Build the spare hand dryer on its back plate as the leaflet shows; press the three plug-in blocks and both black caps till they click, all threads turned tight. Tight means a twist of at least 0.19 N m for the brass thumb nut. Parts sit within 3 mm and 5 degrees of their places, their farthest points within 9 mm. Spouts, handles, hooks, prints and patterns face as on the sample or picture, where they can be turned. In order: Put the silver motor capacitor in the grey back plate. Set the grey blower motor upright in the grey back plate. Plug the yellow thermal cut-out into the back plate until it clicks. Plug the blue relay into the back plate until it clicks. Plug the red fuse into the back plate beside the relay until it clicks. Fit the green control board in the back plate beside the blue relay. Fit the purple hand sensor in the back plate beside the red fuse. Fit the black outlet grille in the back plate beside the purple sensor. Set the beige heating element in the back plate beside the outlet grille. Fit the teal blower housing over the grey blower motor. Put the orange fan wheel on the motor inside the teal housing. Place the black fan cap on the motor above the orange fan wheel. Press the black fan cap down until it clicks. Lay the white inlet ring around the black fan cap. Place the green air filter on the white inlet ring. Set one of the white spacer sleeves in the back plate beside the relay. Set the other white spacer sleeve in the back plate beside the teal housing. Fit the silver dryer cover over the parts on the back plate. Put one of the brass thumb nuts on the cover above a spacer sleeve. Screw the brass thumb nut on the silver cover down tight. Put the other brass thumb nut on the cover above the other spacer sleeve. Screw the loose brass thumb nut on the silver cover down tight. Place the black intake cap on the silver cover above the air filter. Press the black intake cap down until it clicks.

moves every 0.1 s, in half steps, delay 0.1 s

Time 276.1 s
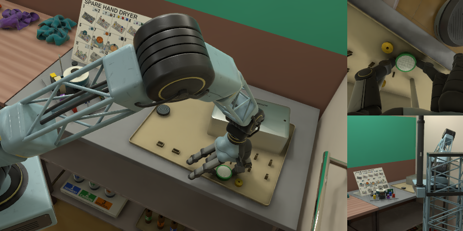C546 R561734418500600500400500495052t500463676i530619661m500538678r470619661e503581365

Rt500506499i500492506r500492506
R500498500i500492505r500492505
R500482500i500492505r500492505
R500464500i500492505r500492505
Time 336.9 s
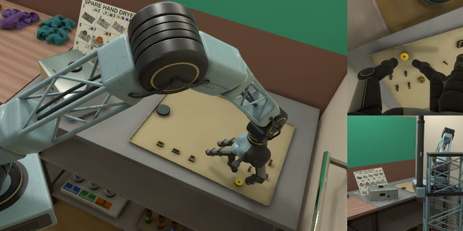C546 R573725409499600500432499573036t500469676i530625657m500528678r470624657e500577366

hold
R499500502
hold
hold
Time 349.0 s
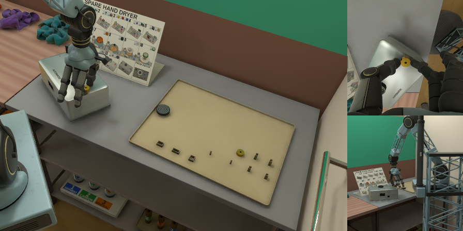C546 R435707488500600494459495409026t500476675i530596675m500525678r470608670e394549430

Rt500498500i500503498r500502499
Ri500515492m500500499r500508494
R500494500i500520488m500499500r500511492
R500486500t500499501i500518489m500499500r500508494e488496491
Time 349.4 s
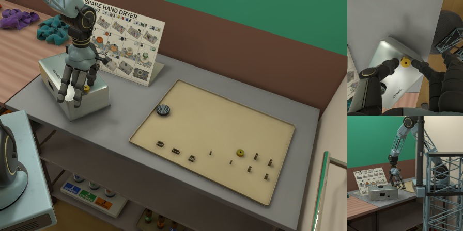C546 R435707488500600494459495409030t500473675i530604671m500526678r470610669e394549430

R500480500i500513491e483496489
R498480499i500509493r500505496e482496491
R500486500i500507494e489498494
Ri500505496r500505496e494500498
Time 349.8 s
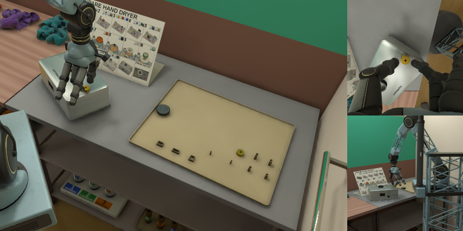C546 R435704488500600494459495409031t500472676i530621660m500526678r470617664e392548428

Rr500505496
Rr500505495
R501500498500498500500t500502500m500498500r500505496
R500500500501468503500t500505500m500495500
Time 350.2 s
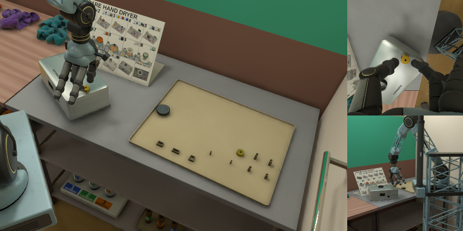C546 R435703488500600494459495409031t500472676i530625657m500526678r470621661e391548428

R500500500501430504500t500506500m500494500
R503500499501404504500t500506500m500494500
R501500498501398504500t500506500m500494500
R500500500501400504500t500506500m500494500
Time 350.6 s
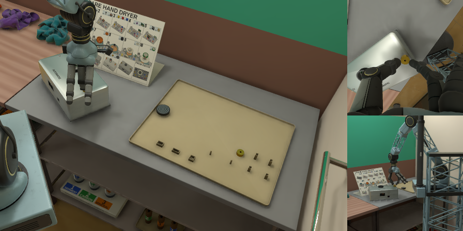C546 R435703488500600494508494401019t500478676i530625657m500520678r470624657e396547427

R500498500500400506500t500506500m500494500
R500500500500400506500t500502499m500496499
R500500500500398506500t500510496i500497502m500485494r500497503
R501500498502400505500t500502500i500500499m500498500r500500499
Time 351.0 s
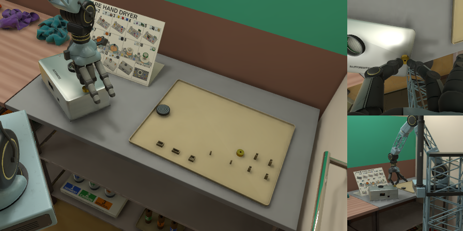C546 R435703488500600494572496431007t500483676i530625657m500513678r470625657e403545424

R501498498502400505500t500506498i500498502m500492497r500498502
R501498498500400506500t500498501i500502498m500505502r500501499
R500500500500398506500t500499501r500504496
R499502502500400506500r500503497
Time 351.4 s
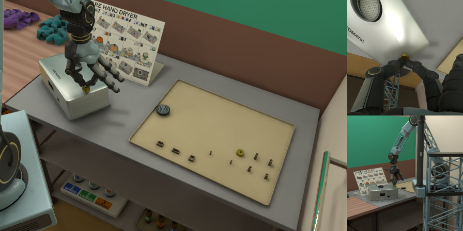C546 R435703488500600494600500495000t500486675i530624658m500509677r470622659e410544422

R500500500501400504500i500505496m500502501r500503497
R500498500501400504500i500505496
R501500498500400506500r500504496
R501500498500400506500
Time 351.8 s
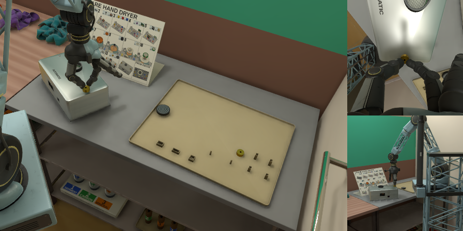C546 R435703488500600494578503562004t500485676i530624658m500512678r470622660e417544421

R501500498500398506500
R500500500500398506500
R500500500500400506500
R502500501500400506500
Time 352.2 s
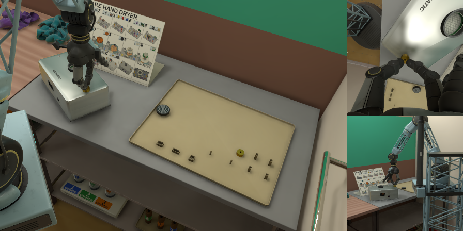C546 R435703488500600494517506598004t500485676i530625657m500512678r470622660e424545419

R501498498502400507500
R501500498502400507500
R501500498501400504500
R500500500501400504500
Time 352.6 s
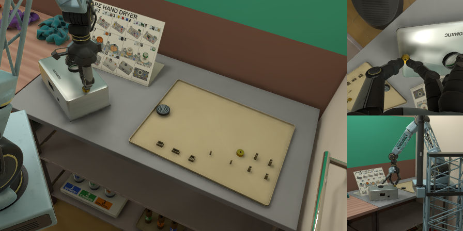C546 R435703487499600495448504585004t500485676i530625657m500512678r470622660e431545417

R500500500501400504500
R500500500500400506500
R500500500500398506500
R500500500500398506500e537510492
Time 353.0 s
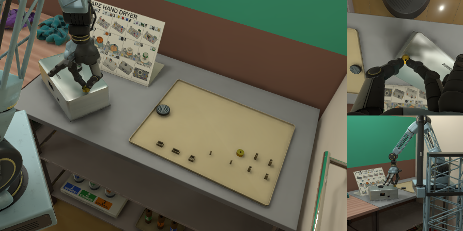C546 R435703488500600494405501530004t500485676i530625657m500512678r470622660e439547415

R501500498501400504500
R500500500501398504500
R500500500501398504500
R501508498505430504500
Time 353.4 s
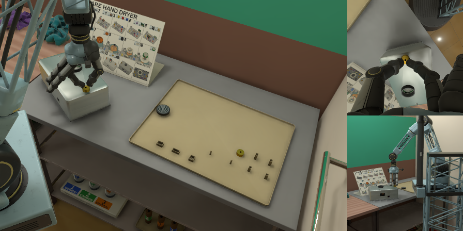C546 R435703488500600494409498458004t500485676i530625657m500512678r470622660e446549414

R499516497510480502500
R497516497509534499500
R499510497505576498500
R500508500501598498500m500502502
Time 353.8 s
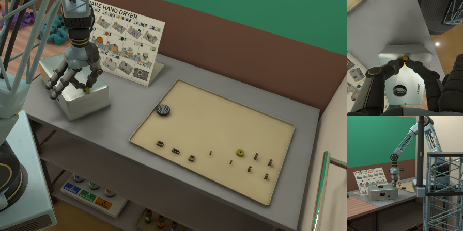C546 R434705487500600499412499453002t500485676i530625657m500510676r470622660e449549412

R502508501500606500500t500502499i500499500m500500501r500502498
R502508501500610500500t500505498i500497503m500496499r500500499
R502508501500610500500t500508497i500493506m500492497r500496504
R502508501500610500500i500493506m500491497r500493505
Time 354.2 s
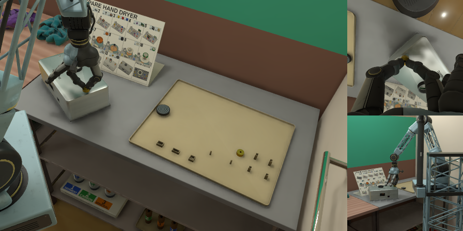C546 R434705487500600499403500525000t500487675i530624658m500510676r470619662e440547414

R502506501500610500500i500491507r500493505
R500506500500608500500i500492506m500495498r500492506
R500506500500608500500t500504499i500495503m500496499r500492505
R500506500500608500500i500498501m500497500r500492505
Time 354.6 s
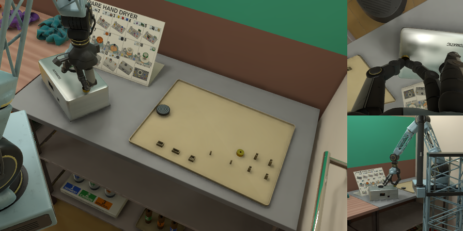C546 R434705487499600500446500584000t500488674i530609669m500507675r470611668e432545416

R500506500500608500500t500503499m500498500r500496502
R500506500500606500500t500502499i500503498r500495503
R500506500500604500500i500506496m500499500r500496502
R500506500500604500500t500501500i500508495m500501501r500498501
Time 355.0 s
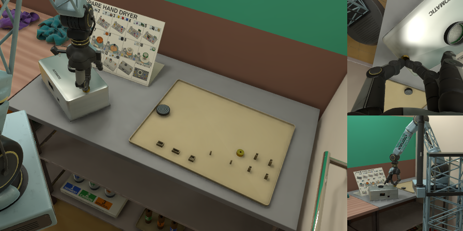C546 R435705487499600500517500598000t500488675i530604673m500507675r470604672e425544417

R498506499500604500500i500508494r500501499
R498506499498604499500i500507495m500500501
R499506502498604499500
R499506502500604500500
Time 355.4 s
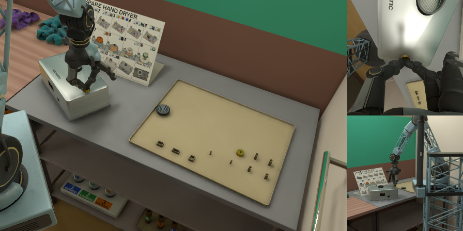C546 R434705487499600499578501562000t500488675i530608670m500507675r470603672e418544419

R500506500501604498500i500505496m500501501r500502499
R500506500501604498500t500501500i500506496m500502501r500503498
R499506502500606500500t500499500i500507495m500503502r500505497
R499506502500608500500i500508494r500506496e457506518
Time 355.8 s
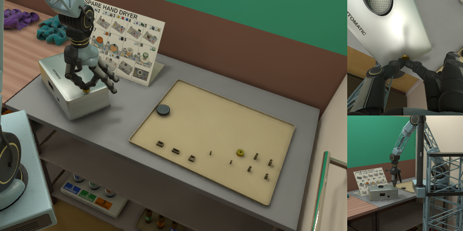C546 R434705487500600500600500495000t500488675i530610669m500508675r470606671e411544421

R500506500500608500500i500506495r500506496
R499506502499608497500t500501500m500501501
R500506500498608499500t500503499i500502498m500498500r500499500
R500506500500608500500t500504499i500500499r500494504
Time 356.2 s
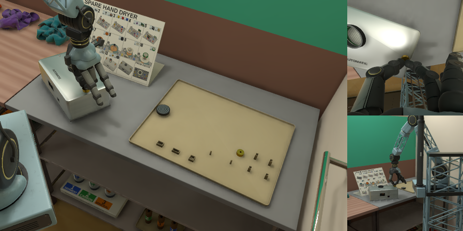C546 R434705487500600499570500428000t500487675i530613667m500508675r470612667e403545423

R500504500500606500500i500499500r500492505
R500498500501576498500t500503499r500493504
R500490500500536500500i500502499m500499500r500494504
R501488498500510500500t500501500i500505497m500500501r500498501
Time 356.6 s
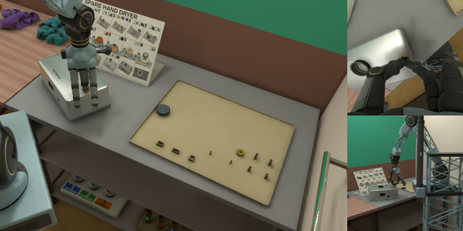C546 R434705487500600500517500401000t500488675i530607671m500508676r470604672e396546425

Rt500498501i500520484m500505502r500520486
R499498502i500517487r500519487
Rr500518487
Rr500509493
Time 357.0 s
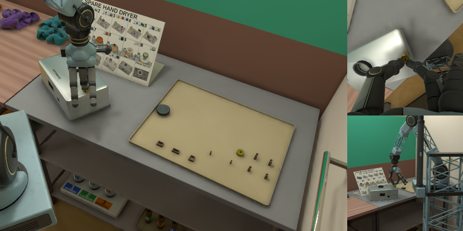C546 R434704487500600500515500401002t500487676i530623659m500512678r470619662e395545424

Rt500499500
R500500500500484500500
R500500500500446500500
R501500498500412500500
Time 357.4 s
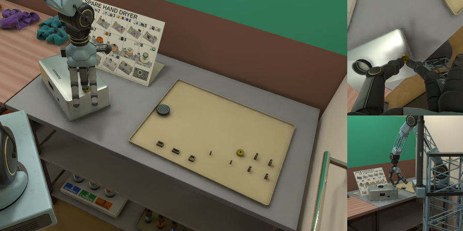C546 R434704487500600499523500403004t500486676i530624658m500513678r470625657e396545424

R503498499500398500500
R500498500500398500500
R500498500500400500500
R500500500500400500500
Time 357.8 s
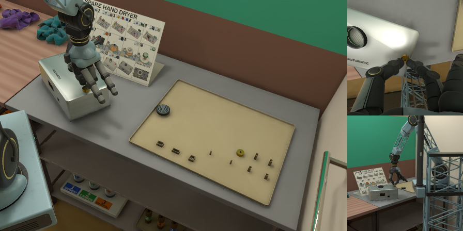C546 R434703487500600499581499441004t500486676i530624658m500513678r470625657e403544422

R500500500500400500500
R500500500499400502500
R501500498499400502500
R501500498500400500500
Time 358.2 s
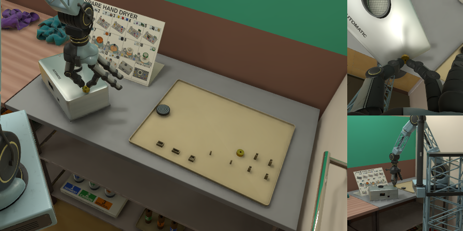C546 R434703487500600499600500509004t500486676i530624658m500513678r470625657e409543420

R500500500502400501500
R498500499500400500500
R501500498499402502500
R500500500499400502500
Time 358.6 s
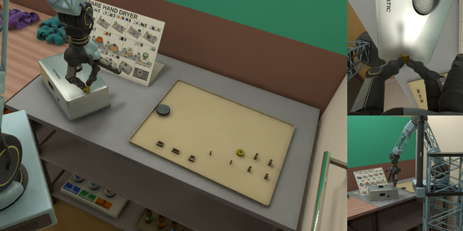C546 R434704487501600499569500572004t500486676i530624658m500513678r470625657e416543418

R502498501500400500500
R500500500500400500500
R501500498500400500500
R501500498499400502500
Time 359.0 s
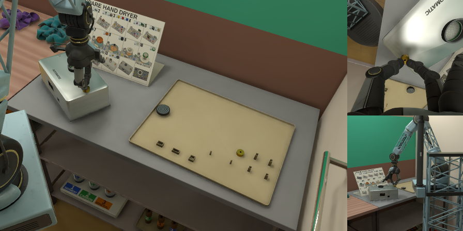C546 R434704487500600499505501600004t500486676i530624658m500513678r470625657e422543417

R500500500499400502500e528502493
R500500500500400500500
R500500500500400500500
R501500498500400500500
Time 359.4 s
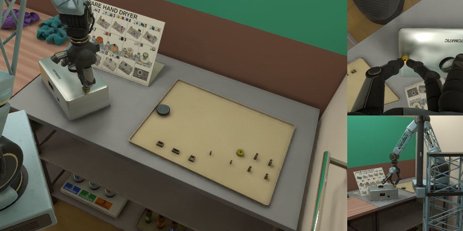C546 R434703487500600500438500578004t500486676i530624658m500513678r470625657e428544415

R503500499500400500500
R500500500500398500500
R500500500500396500500
R500500500499396502500
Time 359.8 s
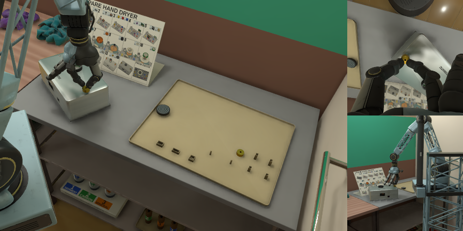C546 R434703487500600500402500517004t500486676i530624658m500513678r470625657e436545413

R500500500499396502500
R500500500500396500500
R500502500500398500500
R501508498500436500500
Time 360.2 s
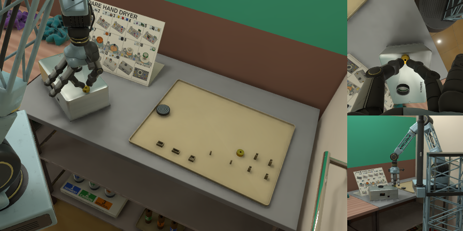C546 R434703487500600499416500446004t500486676i530624658m500513678r470625657e445547412

R503516499500486500500
R500516500500540500500
R499510502500580500500
R501510503500604500500m500501502
